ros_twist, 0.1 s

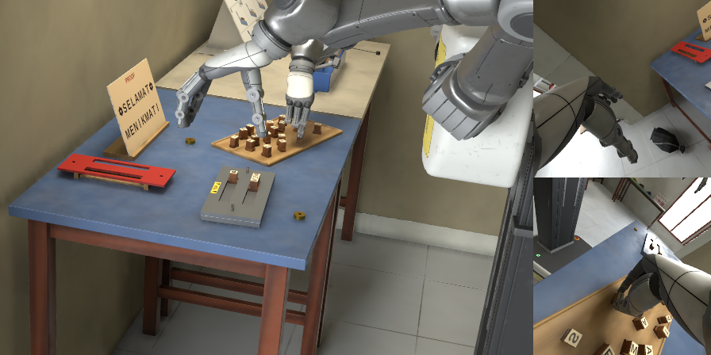R 436 -413 35, 0 0 -100, -10 99 0, 4, tips 16 35 134, 17 64 135, 7 47 78, -11 44 69. L 446 399 333, 0 0 -100, -100 0 0, 104, tips 9 10 133, 25 -112 135, 6 -113 135, -11 -113 131. Base. Camera 152 1683 815, 15 -90 -40, -97 -21 9

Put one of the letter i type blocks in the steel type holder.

right_twist: {linear: {x: -0.005, y: 0.005, z: 0.101}, angular: {x: 0.00, y: 0.00, z: 0.00}}
right_gripper: {position: 0.000}
right_thumb: {thumb_x: 0.001, thumb_y: 0.025, thumb_z: -0.015}
right_index: {index_x: 0.002, index_y: -0.013, index_z: -0.011}
right_middle: {middle_x: 0.000, middle_y: 0.000, middle_z: 0.000}
right_ring: {ring_x: 0.000, ring_y: 0.000, ring_z: -0.018}
left_twist: {linear: {x: 0.000, y: 0.000, z: 0.000}, angular: {x: 0.00, y: 0.00, z: 0.00}}
left_gripper: {position: 0.104}
left_thumb: {thumb_x: 0.000, thumb_y: 0.000, thumb_z: 0.000}
left_index: {index_x: 0.000, index_y: 0.000, index_z: 0.000}
left_middle: {middle_x: 0.000, middle_y: 0.000, middle_z: 0.000}
left_ring: {ring_x: 0.000, ring_y: 0.000, ring_z: 0.000}
cmd_vel: {linear: {x: 0.000, y: 0.000}, angular: {z: 0.00}}
